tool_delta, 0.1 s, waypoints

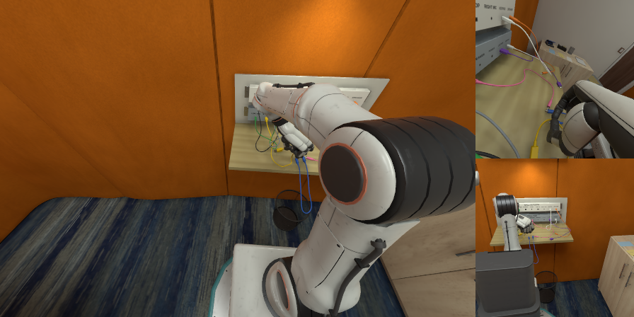R 253 499 487, 10 99 11, 91 -4 -41, 0, tips 25 57 155, 27 75 157, 9 64 89, -14 61 79, -32 59 72. Base. Camera 1418, 0 74 67, 100 0 0

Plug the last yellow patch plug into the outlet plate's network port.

R489500518500501499500t501508496i501492495m500500500r500500500l501500500 B500500500
